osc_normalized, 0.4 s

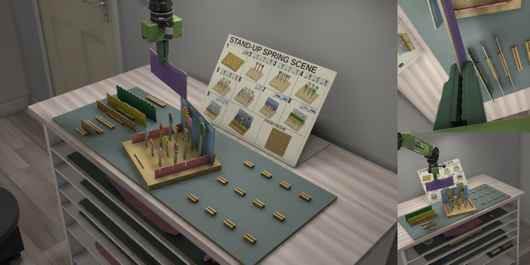R 968 56 246, 0 0 -100, -66 -76 0, 2. Base. Camera 1442 -1122 806, -25 81 -53, 95 30 1

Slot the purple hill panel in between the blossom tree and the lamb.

[0.373, -0.376, -0.159, 0.011, 0.008, -0.130, 1.00, 0.000, 0.000, 0.000]
